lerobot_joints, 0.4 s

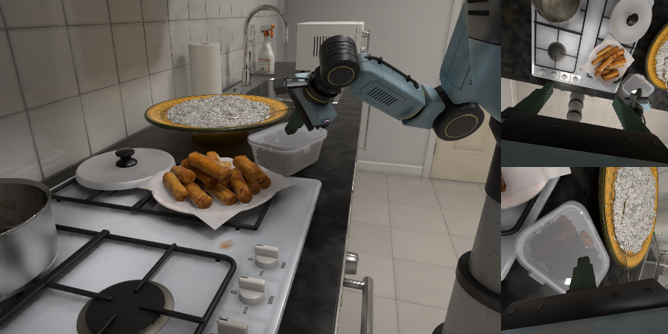R joints -5 30 -17 136 -11 -104 -25, 353 -328 82, 48 -44 -76, 55 -52 65, 0. L joints 117 14 -91 85 115 -97 72, 420 16 395, 0 0 -100, 0 -100 0, 110. Torso joints 428. Camera 203 464 322, 28 -88 -38, -96 -29 -1
{"right_j1.pos": -4.6, "right_j2.pos": 29.8, "right_j3.pos": -17.3, "right_j4.pos": 135.5, "right_j5.pos": -11.0, "right_j6.pos": -104.3, "right_j7.pos": -25.0, "right_grip.pos": 0, "left_j1.pos": 116.5, "left_j2.pos": 13.6, "left_j3.pos": -91.2, "left_j4.pos": 84.6, "left_j5.pos": 115.3, "left_j6.pos": -97.3, "left_j7.pos": 72.3, "left_grip.pos": 100, "t1.pos": 427.6}

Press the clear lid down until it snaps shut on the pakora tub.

{"right_j1.pos": -6.4, "right_j2.pos": 29.8, "right_j3.pos": -17.8, "right_j4.pos": 131.9, "right_j5.pos": -11.5, "right_j6.pos": -100.0, "right_j7.pos": -23.5, "right_grip.pos": 0, "left_j1.pos": 116.3, "left_j2.pos": 12.9, "left_j3.pos": -91.4, "left_j4.pos": 83.3, "left_j5.pos": 115.2, "left_j6.pos": -97.5, "left_j7.pos": 71.8, "left_grip.pos": 100, "t1.pos": 426.9}
